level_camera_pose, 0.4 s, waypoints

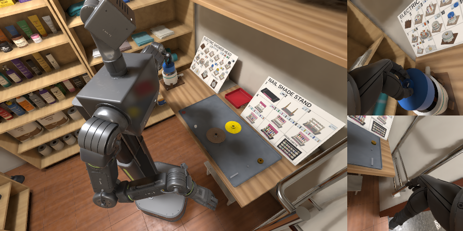R 39 786 205, 0 100 0, 96 0 -27, 81, tips 13 -10 103, 18 89 104, 3 90 105, -11 90 102, -24 88 86. L -122 729 1178, -1 100 1, -47 0 -88, 21, tips 12 -22 104, 20 -54 105, 5 -56 105, -8 -35 49, -18 -34 45. Base. Camera 925, -8 75 65, 99 11 0
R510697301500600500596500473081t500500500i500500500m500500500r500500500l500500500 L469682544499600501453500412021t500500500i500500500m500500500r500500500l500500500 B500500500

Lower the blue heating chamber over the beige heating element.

L469693545500600500452500412007t500493498i500503499m500505498l500500501
